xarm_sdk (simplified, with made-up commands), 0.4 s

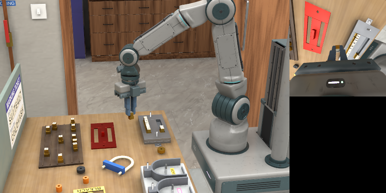R 431 -66 93, 0 0 -100, -91 -42 0, 12. Base. Camera 578 1313 737, -13 -91 -39, -99 14 0
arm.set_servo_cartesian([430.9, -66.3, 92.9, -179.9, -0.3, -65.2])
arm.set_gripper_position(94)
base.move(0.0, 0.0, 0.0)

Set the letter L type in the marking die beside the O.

arm.set_servo_cartesian([329.1, -56.4, 86.2, -180.0, -0.2, -89.2])
arm.set_gripper_position(1)
